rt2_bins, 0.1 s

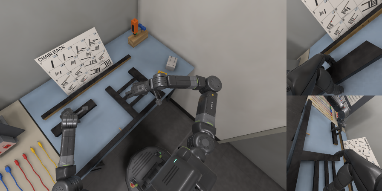R 477 -234 151, 22 -14 -97, 57 82 1, 96, tips 16 -12 123, 24 106 124, 6 106 125, -10 40 66, -21 39 59. L 693 135 16, 0 0 -100, -100 -1 0, 77, tips 15 -1 125, 24 -93 125, 6 -93 125, -10 -40 66, -21 -39 59. Base. Camera 227 42 930, 25 -35 -90, -71 -70 7

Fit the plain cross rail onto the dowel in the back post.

0 128 128 128 128 128 128 0 128 128 128 128 128 128 128 128 128 128 128 128 128 128 128 128 128 128 128 128 128 58 128 126 128 128 131 128 128 131 128 128 128 128 128 128 128 128 128 128
